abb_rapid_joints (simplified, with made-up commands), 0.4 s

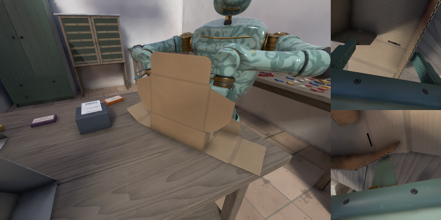R joints 94 45 -78 103 121 -94 87, 540 -147 64, 0 33 -94, -4 -94 -33, 0. L joints 102 31 -85 97 111 -108 11, 587 124 74, 18 -1 -98, -98 -1 -18, 104. Torso joints 170. Base. Camera 1064 240 365, -72 -50 -48, -57 82 -1
T_ROB_R: MoveAbsJ [94.1,44.9,-77.8,103.3,120.6,-93.9,86.8], v10, fine, tool0;
T_ROB_R: g_MoveTo 0.0;
T_ROB_L: MoveAbsJ [101.9,30.9,-84.7,97.2,110.9,-107.6,10.8], v10, fine, tool0;
T_ROB_L: g_MoveTo 104.2;
Set_torso [170.4];
Set_base [0.0,0.0,0.0];

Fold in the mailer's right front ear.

T_ROB_R: MoveAbsJ [95.6,34.6,-78.2,90.4,120.3,-94.8,84.7], v150, fine, tool0;
T_ROB_L: MoveAbsJ [101.0,30.0,-85.1,94.2,113.2,-107.9,8.9], v30, fine, tool0;
T_ROB_L: g_MoveTo 103.5;
Set_torso [169.4];
Set_base [-0.1,0.0,0.0];
